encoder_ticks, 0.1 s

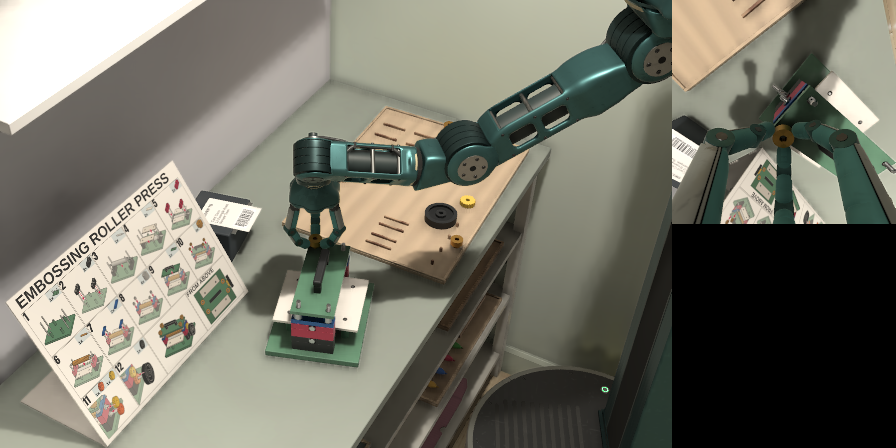R joints -17 52 50 -41 -107 -89, 615 95 136, -1 1 -100, -10 99 1, 24, tips 0 -22 152, 17 10 152, -17 10 151. Torso joints 695. Base. Camera 451 1415 1303, 7 -76 -65, -99 -10 1
1852,2639,2620,1586,832,1032,24,0,-22,152,17,10,152,-17,10,151,695,0,0,2048

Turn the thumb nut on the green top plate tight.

1854,2545,2812,1621,965,714,25,0,-22,152,18,11,152,-17,10,151,695,0,0,2048
